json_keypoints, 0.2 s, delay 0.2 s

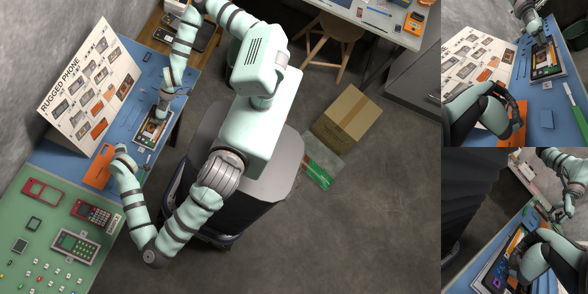R 320 -19 821, 0 0 -100, -1 100 0, 0, tips 15 34 90, 16 42 91, 5 36 60. L 374 198 862, 0 0 -100, -64 77 0, 0, tips 15 -34 88, 17 -45 91, 6 -38 50. Base. Camera 80 625 2297, -1 -40 -92, -91 -38 17
{"right": {"points": [320.2, -18.8, 940.8, 320.4, -28.8, 820.8, 320.3, -8.8, 820.8], "thumb": [14.6, 34.1, 90.4], "index": [16.1, 42.4, 91.2], "middle": [5.5, 36.5, 60.2]}, "left": {"points": [373.9, 198.2, 982.3, 367.9, 205.7, 862.3, 380.7, 190.4, 862.3], "thumb": [14.5, -33.6, 88.1], "index": [16.8, -44.6, 90.6], "middle": [5.6, -38.2, 50.4]}, "base": [0.0, 0.0, 0.000]}

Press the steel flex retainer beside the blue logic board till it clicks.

{"right": {"points": [320.5, -19.2, 931.2, 320.8, -29.3, 811.2, 320.6, -9.3, 811.2], "thumb": [15.3, 36.6, 88.6], "index": [17.1, 38.8, 89.4], "middle": [5.5, 36.5, 57.3]}, "left": {"points": [373.6, 198.2, 982.5, 367.6, 205.6, 862.4, 380.5, 190.3, 862.5], "thumb": [18.9, -54.4, 71.6], "index": [21.8, -25.1, 72.5], "middle": [5.6, -37.3, 55.6]}}
